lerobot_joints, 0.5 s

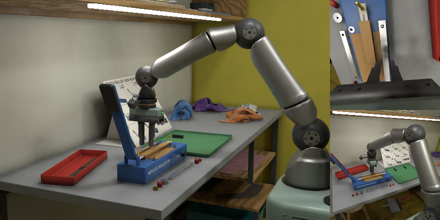R joints -10 27 8 93 -4 60 -71, 559 145 90, 1 0 -100, 100 0 1, 24. Torso joints 387. Camera -116 1472 452, 41 -90 -17, -91 -42 1
{"j1.pos": -9.8, "j2.pos": 27.2, "j3.pos": 7.8, "j4.pos": 92.7, "j5.pos": -4.2, "j6.pos": 60.1, "j7.pos": -71.1, "grip.pos": 22, "t1.pos": 387.5}

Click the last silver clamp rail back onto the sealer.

{"j1.pos": -10.1, "j2.pos": 15.7, "j3.pos": 9.1, "j4.pos": 110.5, "j5.pos": -3.1, "j6.pos": 53.7, "j7.pos": -69.3, "grip.pos": 22, "t1.pos": 387.4}
